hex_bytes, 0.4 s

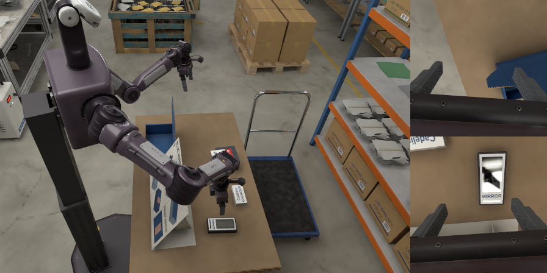R 139 1133 766, 8 100 2, 13 1 -99, 100. L -31 971 1424, 16 99 -4, -21 0 -98, 110. Base. Camera 1288, 5 69 72, 100 -6 0

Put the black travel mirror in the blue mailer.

74F972A107E07138A71838038057FE800800800000800800800
